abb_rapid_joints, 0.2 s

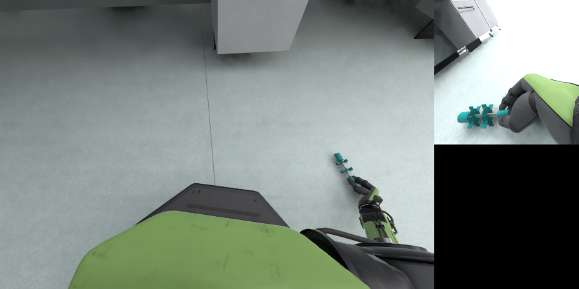R joints -7 42 44 15 127, 418 -587 24, 82 29 -50, 25 -96 -15, 6, tips 15 34 124, 24 57 126, 6 54 125, -10 40 63. Torso joints 24. Base. Camera 115 8 761, 48 6 -87, 13 -99 0
MoveAbsJ [-6.7,41.5,44.0,14.9,126.7], vmax, fine, tool0;
g_MoveTo 6.2;
Set_thumb [15.0,34.3,124.2];
Set_index [24.3,56.7,125.9];
Set_middle [6.4,54.2,125.1];
Set_ring [-10.4,40.0,63.1];
Set_torso [24.1];
Set_base [0.0,0.0,0.0];

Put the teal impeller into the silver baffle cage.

g_MoveTo 0.0;
Set_thumb [17.0,47.3,120.2];
Set_index [21.8,47.8,122.7];
Set_middle [5.7,48.2,122.1];
Set_ring [-10.4,40.1,59.2];
